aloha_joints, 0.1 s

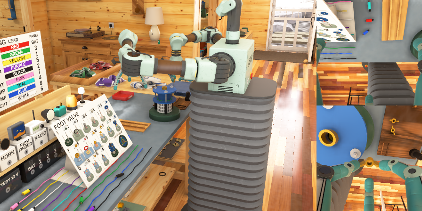R joints 99 61 -96 123 -121 108 -39, 405 -291 1006, 0 0 -100, -40 -92 0, 37, tips 0 -28 146, 24 14 146, -20 11 145. L joints 96 30 -81 95 -129 128 -41, 512 135 1083, 0 0 -100, 48 -88 -1, 142, tips 0 88 144, 76 -44 143, -76 -44 143. Torso joints 398. Base. Camera -229 1597 1601, 35 -86 -36, -93 -37 -1
[1.675, 0.517, -1.407, 1.651, -2.258, 2.228, -0.708, 1.00, 0.000, 0.088, 0.144, 0.076, -0.044, 0.143, -0.076, -0.044, 0.143, 1.720, 1.061, -1.683, 2.150, -2.109, 1.877, -0.677, 0.26, 0.000, -0.028, 0.146, 0.024, 0.014, 0.146, -0.020, 0.011, 0.145, 0.398, 0.000, 0.000, 0.000]

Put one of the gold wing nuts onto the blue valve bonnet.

[1.673, 0.517, -1.406, 1.652, -2.258, 2.226, -0.707, 1.00, 0.000, 0.088, 0.144, 0.076, -0.044, 0.143, -0.076, -0.044, 0.143, 1.785, 0.918, -1.684, 2.139, -2.030, 1.874, -1.045, 0.15, 0.000, -0.025, 0.145, 0.022, 0.011, 0.144, -0.020, 0.011, 0.145, 0.399, 0.000, 0.000, 0.000]
